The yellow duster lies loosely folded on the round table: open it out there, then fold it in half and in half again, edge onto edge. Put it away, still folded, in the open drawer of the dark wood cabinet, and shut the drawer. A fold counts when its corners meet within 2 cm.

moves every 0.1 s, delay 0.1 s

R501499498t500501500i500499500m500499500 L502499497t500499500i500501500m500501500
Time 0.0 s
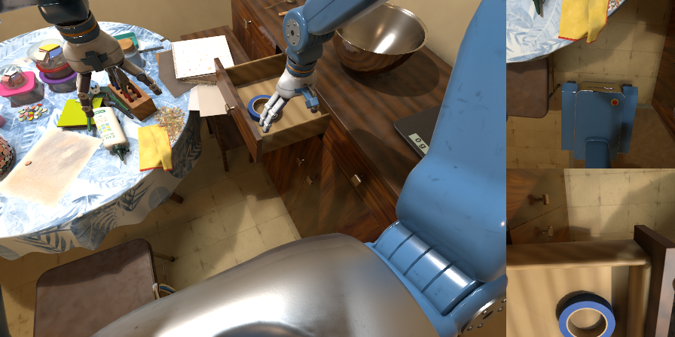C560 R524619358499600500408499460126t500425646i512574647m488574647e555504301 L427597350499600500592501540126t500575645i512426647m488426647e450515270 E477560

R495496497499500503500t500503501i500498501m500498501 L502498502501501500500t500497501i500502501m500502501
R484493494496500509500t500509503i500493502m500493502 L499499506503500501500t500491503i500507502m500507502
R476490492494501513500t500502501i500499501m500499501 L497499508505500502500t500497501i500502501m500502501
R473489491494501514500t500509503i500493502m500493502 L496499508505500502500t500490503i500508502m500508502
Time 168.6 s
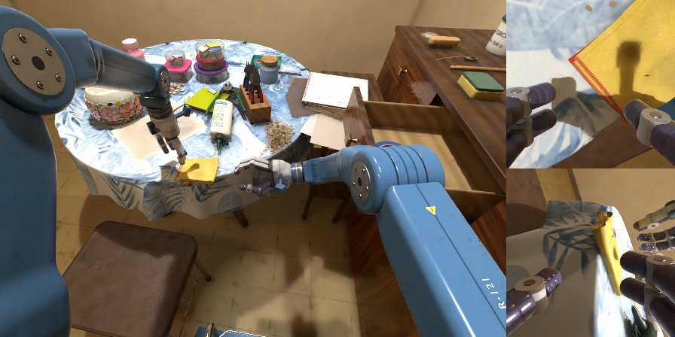C548 R491636364402521506481406528045t500468645i512531646m488531646e549564301 L441625377500600501563501422051t500534645i512466646m488466646e435525302 E509547

L495507497501518501500t500496500i500503500m500503500
L495507496500518500500t500499500
L494507496500518500500t500496500i500503500m500503500
L494508496500517501500t500499500
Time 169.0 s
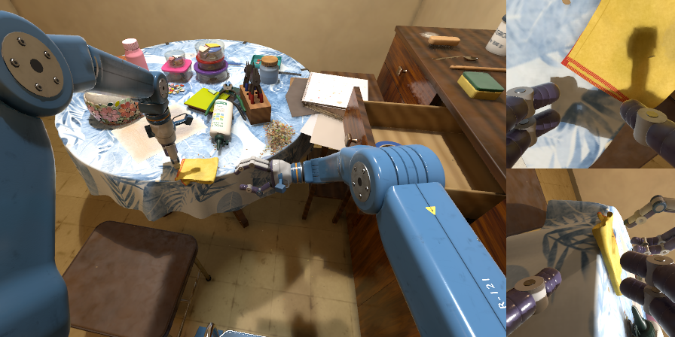C548 R491636364402521506481406528045t500468645i512531646m488531646e549564301 L439628377500600502540502408045t500531645i512469646m488469647e434526302 E509547

L495508496500517501500t500496500i500503500m500503500
L496509497500515500500t500500501i500501500m500501500
L497511497501509500500
L498513497t500501500
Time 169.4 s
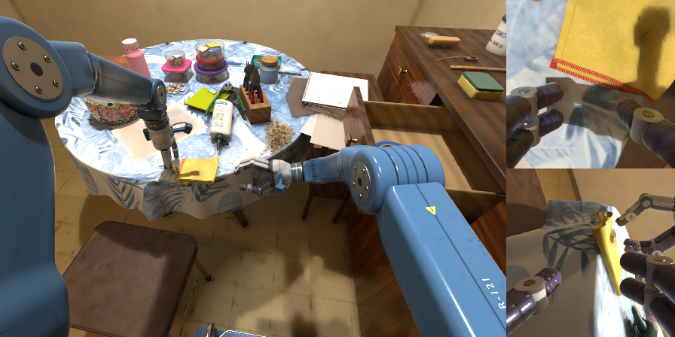C548 R491636364402521506481406528045t500468645i512531646m488531646e549564301 L438632376500600502517502402041t500529646i512471646m488471647e432528304 E509547

L498508498t500501500
L499504498500500500500
hold
hold
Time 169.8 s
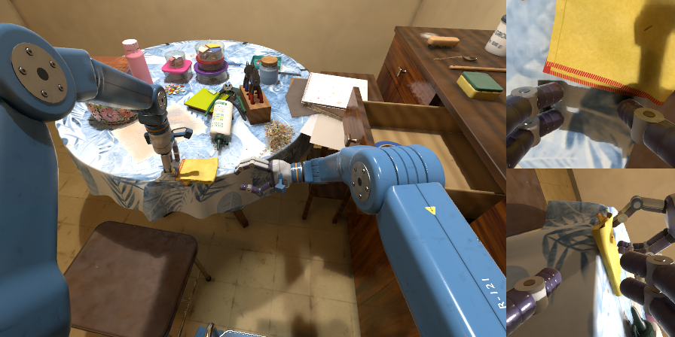C548 R491636364402521506481406527045t500468645i512531646m488531646e549565301 L437634376500600502516502401041t500530645i512471646m488471647e432529305 E509547

L502503498
L506503497500498501500
L509503497
L510503497501498500500t500502501
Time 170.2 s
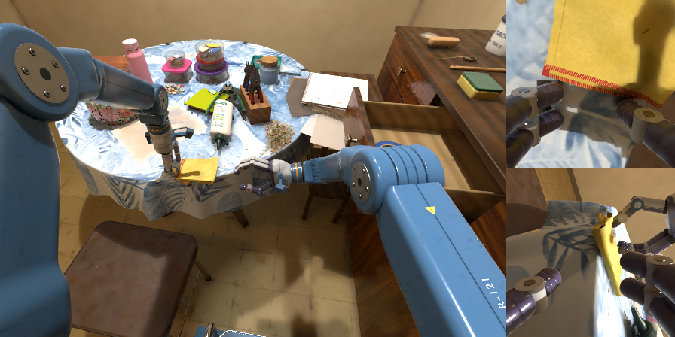C548 R491636364402521506481406528045t500468645i512531646m488531646e549565301 L439634376499600501517502401040t500529645i512471646m488471647e435529305 E509547

L510503497501497500500
L509503497t500503501
L506503498t500504501
hold
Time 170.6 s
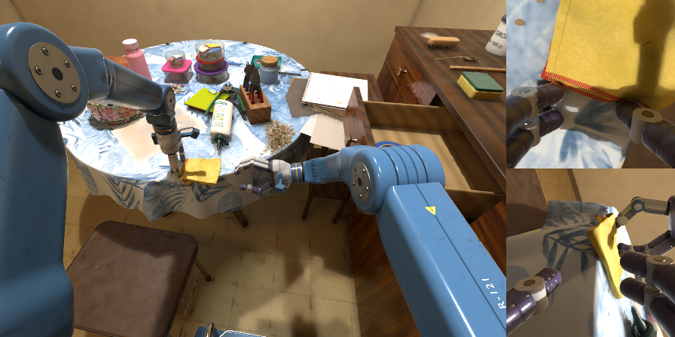C548 R491636364402521506481406528045t500468645i512531646m488531646e549565301 L443634376499600502519502402040t500528645i512471646m488471647e437528305 E509547

hold
Lt500504501
hold
hold
L494500497500499498500t500505502
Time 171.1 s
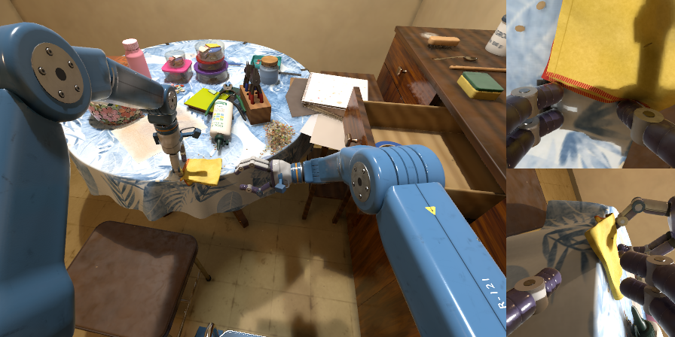C548 R491636364402521506481406528045t500468645i512531646m488531646e549565301 L443634376499600502519502402041t500529645i512471646m488471647e437528305 E509547

L488495497500500496500
L484488498500502490500
L483482498499503485500t500499500
L485482497499503482500t500497499
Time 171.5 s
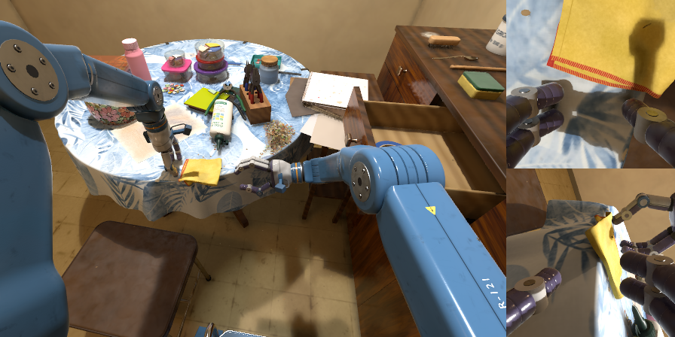C548 R491636364402521506481406528045t500468645i512531646m488531646e549564301 L438631376512599500516498401045t500533647i512471646m488471647e428528303 E509547

L488487497500503481500
L490491498500502481500
L490491497500502480500
L490491497500502481500
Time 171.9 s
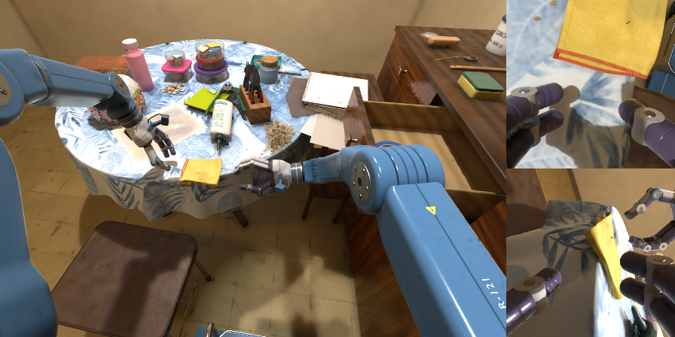C548 R491636364402521506481406528045t500468645i512531646m488531646e549564301 L435626375540592499511494401042t500531646i512471646m488471647e415532301 E509547

L489491496501502480500
L490491496501503481500
L490492497500503481500
L491491497500502481500
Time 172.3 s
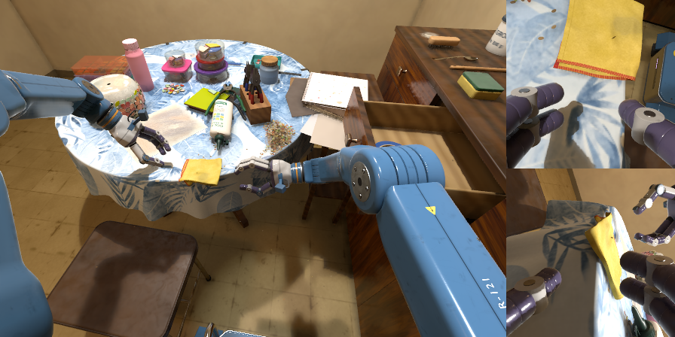C548 R491636364402521506481406528045t500468645i512531646m488531646e549564301 L431622375564577497504493400042t500531646i512471646m488471647e407540301 E509547

L491492496500502481500
L491492495501502480500
L492492495501502481500
L496495495500501488500
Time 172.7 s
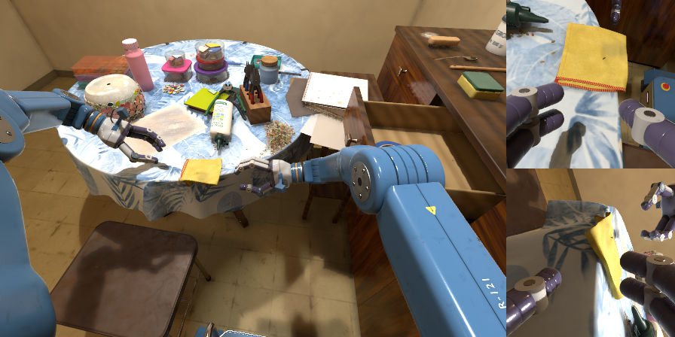C548 R491636364402521506481406528045t500468645i512531646m488531646e549564301 L428619375583556495499494400042t500531646i512471646m488471647e403551304 E509547

L499498495
hold
hold
L505504495506504502500
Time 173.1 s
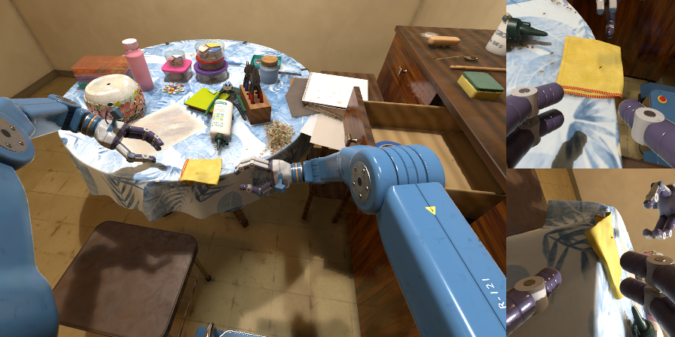C548 R491636364402521506481406528045t500468645i512531646m488531646e549564301 L428618375585553495498493400042t500531646i512471646m488471647e403553305 E509547

L509510493512508504500
L511511492514510505500
L510511492514510505500
L510511493515510505500
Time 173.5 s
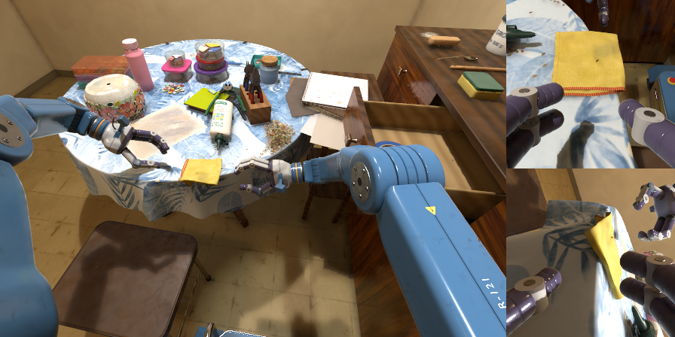C548 R491636364402521506481406528045t500468645i512531646m488531646e549565301 L432623373581559494484511402042t500531646i512471646m488471647e405550305 E509547

L510513493515510505500
L511512493512508504500
L513512493509506503500
L516512494505503502500
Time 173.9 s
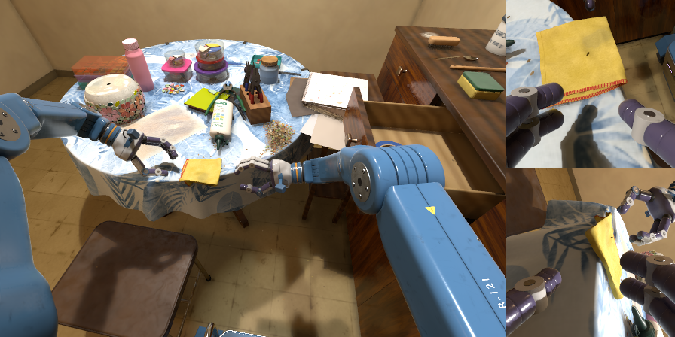C548 R491636364402521506481406528045t500468645i512531646m488531646e549565301 L437629372577564495471528408042t500531646i512471646m488471647e406547304 E509547

L518512495
L515508496
L511502496
L509499496
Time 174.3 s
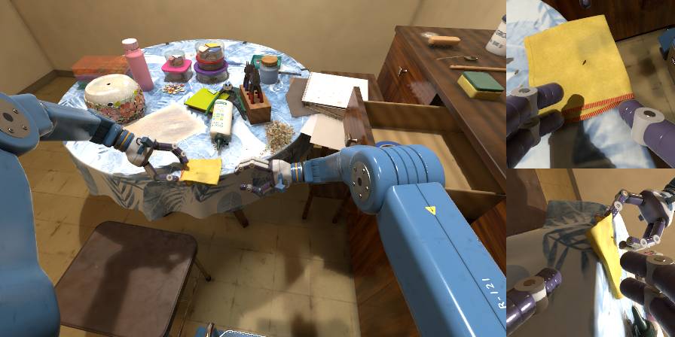C548 R491636364402521506481406528045t500468645i512531646m488531646e549564301 L444633371576564495469529409042t500530646i512471646m488471647e409546305 E509547

L508499496
L508499497
L508499497
L505498497
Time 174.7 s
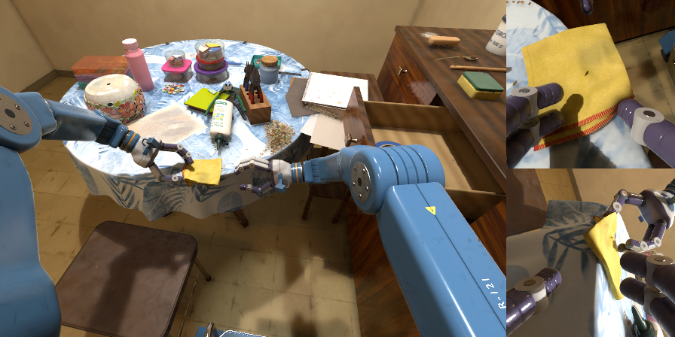C548 R491636364402521506481406528045t500468645i512531646m488531646e549565301 L448633370576565495470529409042t500530646i512471646m488471647e411545306 E509547

hold
hold
hold
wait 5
L498499497
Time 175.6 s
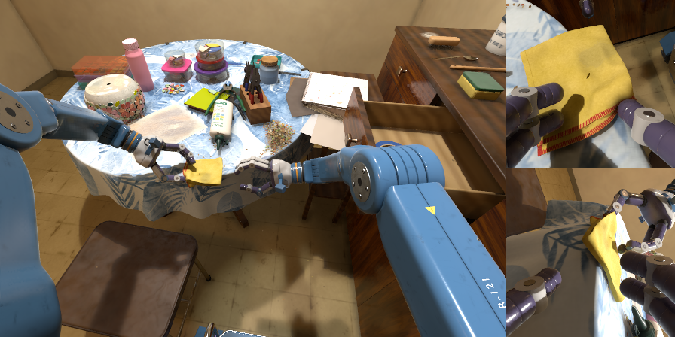C548 R491636364402521506481406528045t500468645i512531646m488531646e549564301 L449633370576564495470529409042t500530646i512471646m488471647e411545306 E509547

L493498497
L487496497501500500500t500502500i500498500m500498500
L483492495504503497500
L481488493507506495500t500504500i500496500m500496500
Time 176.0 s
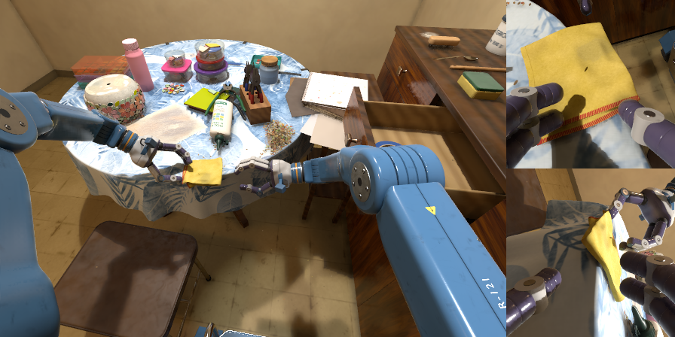C548 R491636364402521506481406528045t500468645i512531646m488531646e549564301 L444632370577563495469532410044t500531646i512470646m488470647e408545304 E509547

L480485490510509493500
L480484488511510492500t500504500i500495500m500495500
L481485487511510492500t500503500
L483486487512510492500t500505500i500494500m500495500
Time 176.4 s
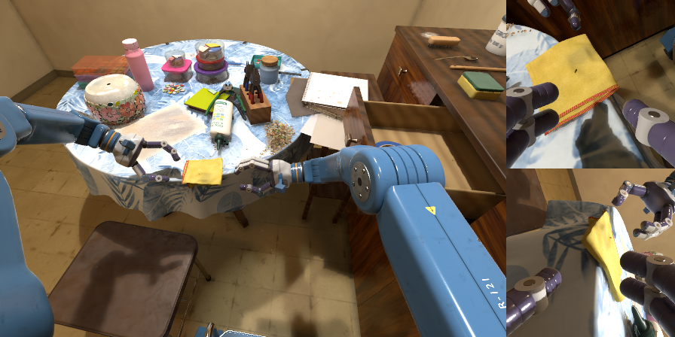C548 R491636364402521506481406528045t500468645i512531646m488531646e549565301 L437626366583555493461549422052t500535646i512466646m488466647e401547301 E509547

L486488487512508493500i500496500m500496500
L487489486513507493500t500505500i500495500m500495500
L488490485513507494500t500504500i500496500m500496500
L488490485513507494500t500505500i500495500m500494500
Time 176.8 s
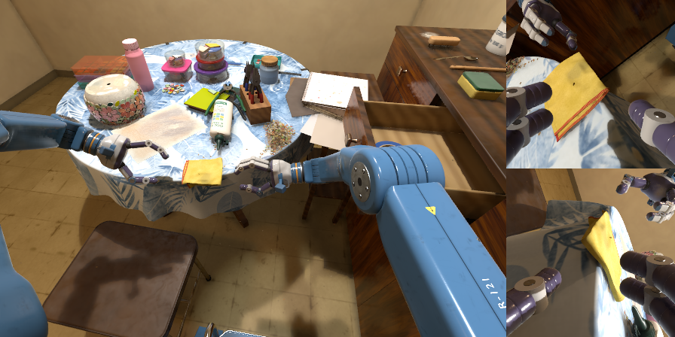C548 R491636364402521506481406528045t500468645i512531646m488531646e549565301 L432622362588547493459566437062t500540646i512461646m488461647e395547297 E509547

L489490485513507494500t500504500i500495500
L489491485513507493500t500505500i500495500m500495500
L489491485513507494500t500505500i500495500m500496500
L489490485513507494500t500506500i500495500m500495500
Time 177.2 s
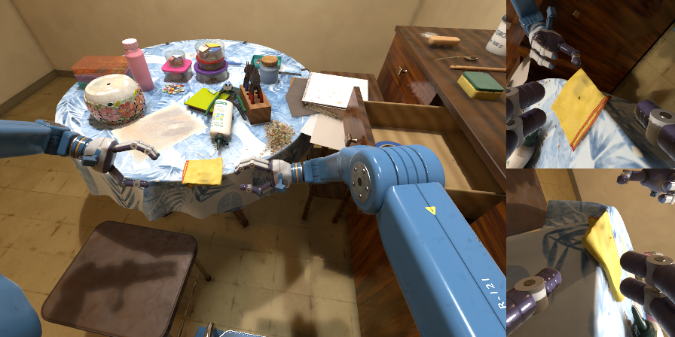C548 R491636364402521506481406528045t500468645i512531646m488531646e549565301 L427618357591540492460581456072t500545646i512456646m488456647e390548293 E509547

L489490485513507494500i500495500m500495500
L489490485513507494500t500505500i500495500m500494500
L489490485513508493500t500504500i500496500
L489490484513508493500t500505500i500495500m500495500
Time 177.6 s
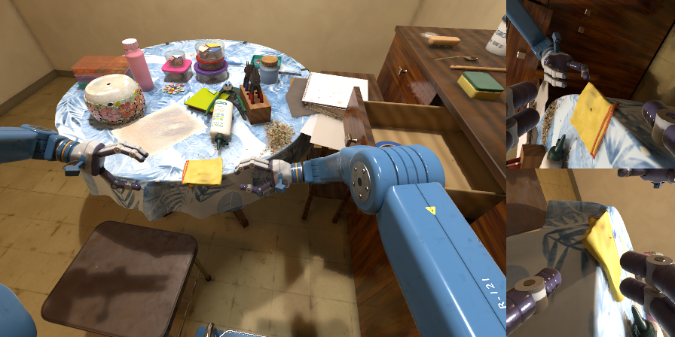C548 R491636364402521506481406528045t500468645i512531646m488531646e549565301 L423615352594533489465591478084t500551646i512450647m488450647e386549289 E509547

L489491484513507494500t500504500i500496500m500496500
L490491485512506494500
L493493489508504496500i500498500
hold
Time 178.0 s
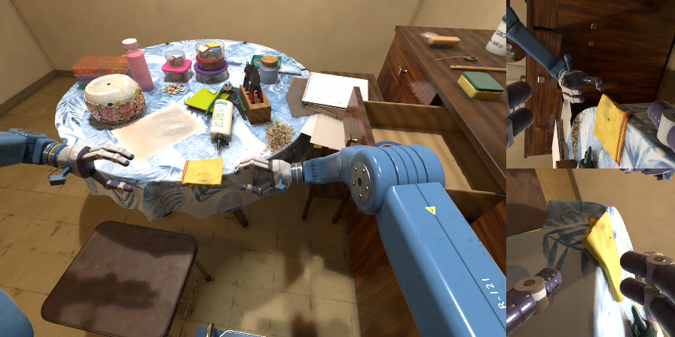C548 R491636364402521506481406528045t500468645i512531646m488531646e549565301 L420612347595528486472596496091t500555646i512447647m488447647e384551287 E509547

hold
hold
R493499498505495496500
R486499498510490492500
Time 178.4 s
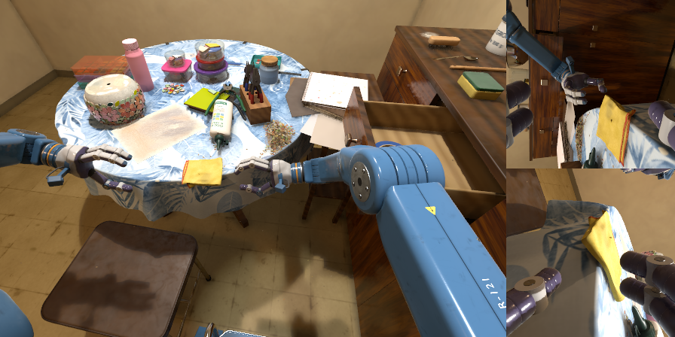C548 R490636364403523504479405525045t500468645i512531646m488531646e549565301 L419612347595528486472596497091t500555646i512446647m488446647e384551287 E509547

R482499498512488491500
R482499497512489491500
R482499496510491492500
R481498496507492494500
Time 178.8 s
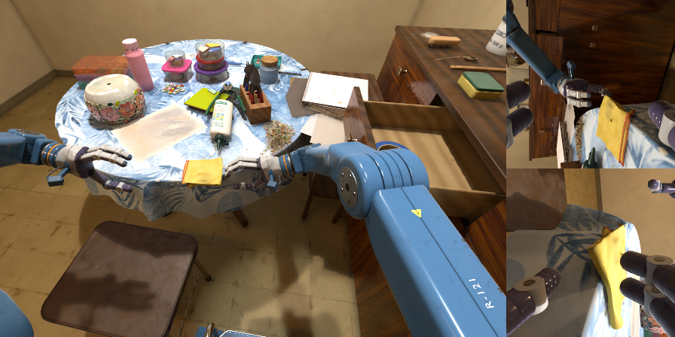C548 R483637365407536493464407505045t500468645i512531646m488531646e544567300 L420612347595528486472596496091t500555646i512446647m488446647e384551287 E509547

R479497494504493496500
R479497494503495498500
R479497493503496498500
R481496492503496498500
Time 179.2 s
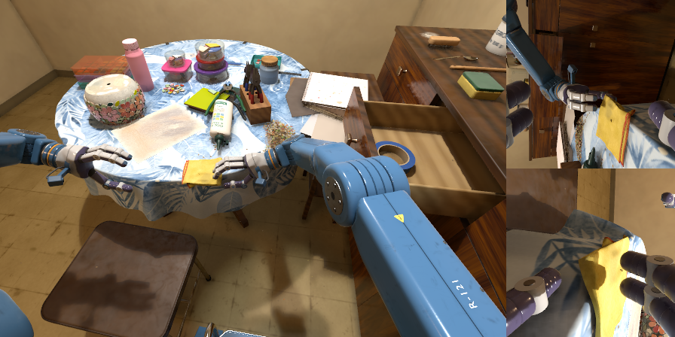C548 R475638365410541487459409497045t500468645i512531646m488531646e539571300 L420612347595528486472596496091t500555646i512446647m488446647e384551287 E509547

R488496491502497499500
hold
hold
hold
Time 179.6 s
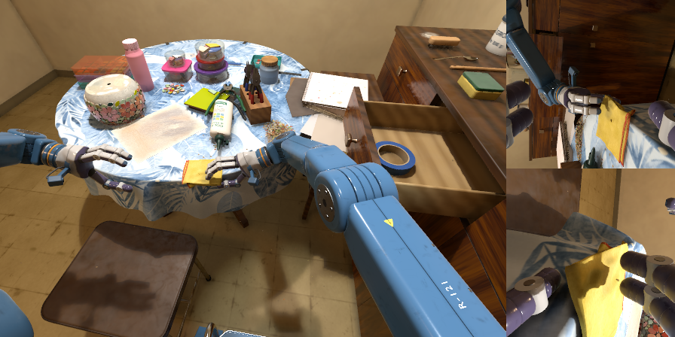C548 R471638365411542486458409494045t500468645i512531646m488531646e537574299 L420612347595528486472596496091t500555646i512446647m488446647e384551287 E509547

R500494492t500505500i500495500m500495500
R499492492
R499490491t500505500
R500491491t500505500i500495500m500495500
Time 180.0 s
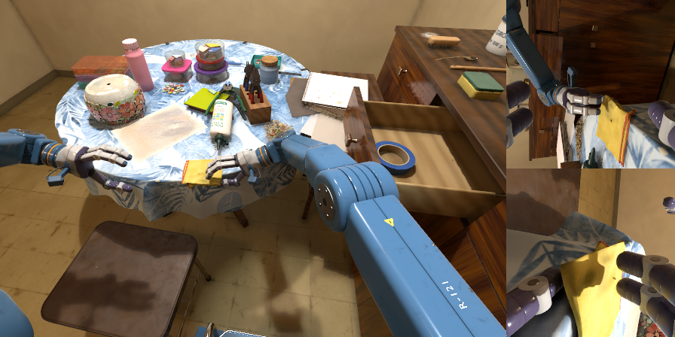C548 R471636365411542486458409494037t500473645i512526646m488526646e537572299 L420612347595528486472596496091t500555646i512446647m488446647e384551287 E509547

R500493492t500505500i500495500m500495500
R500495492t500505500
Rt500505500i500495500m500495500
Rt500505500i500495500m500495500
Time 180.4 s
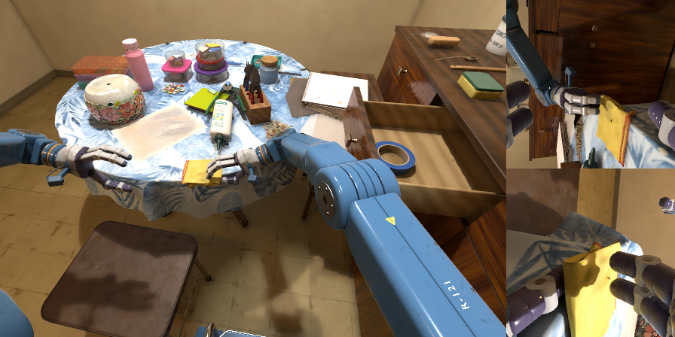C548 R471635365411542486458409494026t500478645i512522646m488522646e537571299 L420612347595528486472596496091t500555646i512446647m488446647e384551287 E509547

Rt500505500
Rt500505500i500495500m500495500
Rt500505500i500495500m500495500
Rt500505500
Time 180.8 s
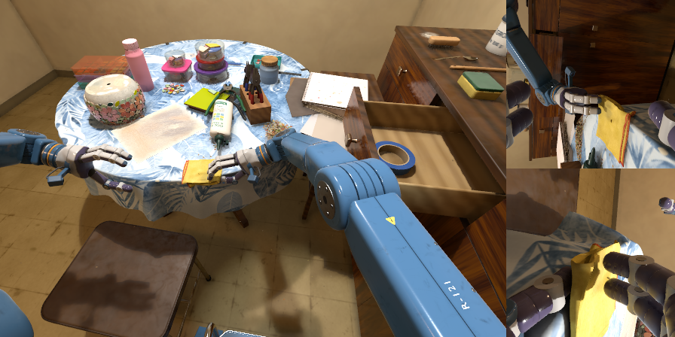C548 R471635365411542486458409494015t500484645i512516646m488516646e537571299 L420612347595528486472596496091t500555646i512446647m488446647e384551287 E509547

Rt500505500i500495500m500495500
Rt500505500i500495500m500495500
Rt500505500i500495500m500495500
Rt500505500i500495500m500495500
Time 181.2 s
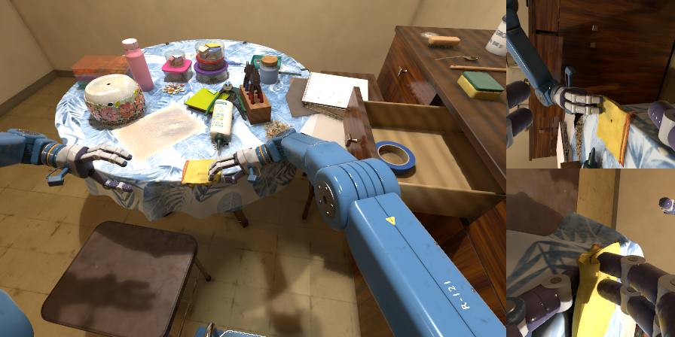C548 R471635365411542486458409494004t500490645i512511647m488511647e537571299 L420612347595528486472596496091t500555646i512446647m488446647e384551287 E509547

Rt500505500i500495500m500495500
Rt500505500i500495500m500495500
Rt500505500i500495500m500495500
Rt500506499i500494499m500494499
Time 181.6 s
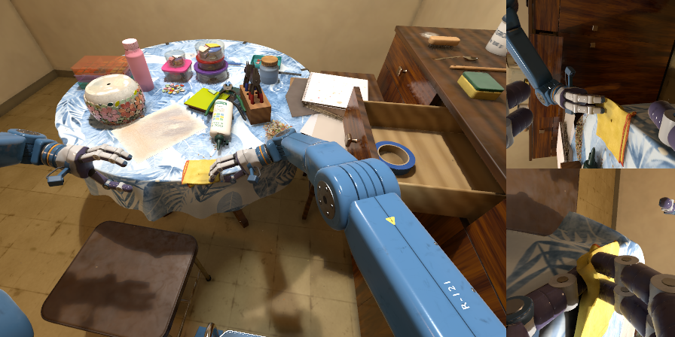C548 R471635365411542486458409494000t500493647i512508648m488508648e537571299 L420612347595528486472596496091t500555646i512446647m488446647e384551287 E509547

Rt500502499i500493499m500493499
Rt500505498i500495498m500495498
Rt500512495i500491496m500491496
Rt500518492i500487494m500487494
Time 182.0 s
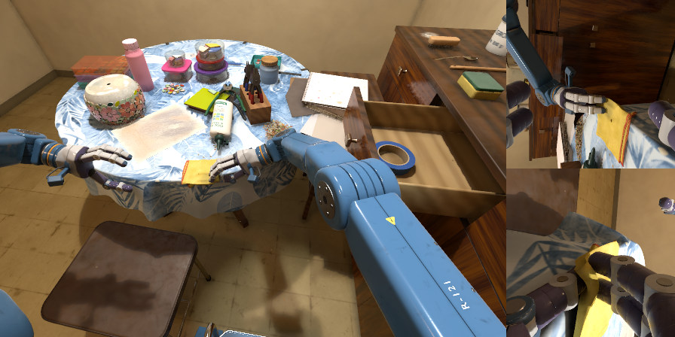C548 R471635365411542486458409494000t500492647i512506648m488506648e537571299 L420612347595528486472596496091t500555646i512446647m488446647e384551287 E509547

Rt500520490i500486493m500486493
Rt500519490
hold
hold
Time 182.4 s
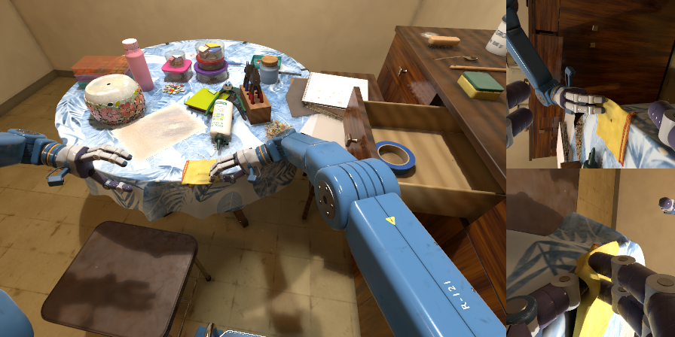C548 R471635365411542486458409494000t500494647i512506648m488507648e537571299 L420612347595528486472596496091t500555646i512446647m488446647e384551287 E509547

hold
L499497496
R500494492e505525501 L499494496e514503518
R500488492e505520501 L500489496e514498518
